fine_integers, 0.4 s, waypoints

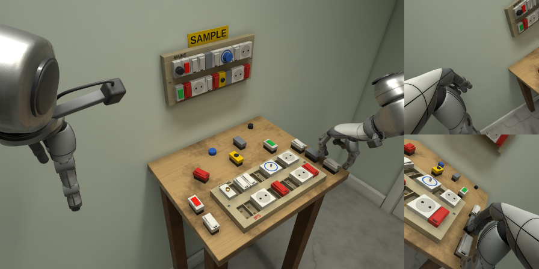R 433 -306 45, 0 0 -100, 100 -1 0, 53, tips 13 16 134, 25 85 135, 7 85 135, -11 43 71. L 502 364 315, 0 0 -100, -100 0 0, 104, tips 9 10 133, 25 -112 135, 6 -113 135, -11 -113 131. Base. Camera 140 355 605, 67 -43 -60, -56 -83 -2
43271,-30606,4487,-22294,-22129,-97,5283,1298,1631,13381,2536,8523,13536,728,8546,13499,-1076,4326,7107,50183,36381,31514,22207,-22192,-7,10370,877,990,13309,2491,-11246,13485,648,-11255,13531,-1139,-11316,13132,0,0,0

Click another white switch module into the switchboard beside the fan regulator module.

43207,-30574,3221,-22298,-22120,-94,5285,1285,1653,13379,2531,8517,13539,728,8533,13498,-1078,4325,7117,50223,36379,31478,22209,-22197,-1,10370,877,990,13309,2491,-11246,13485,648,-11256,13531,-1139,-11316,13132,6,19,-1
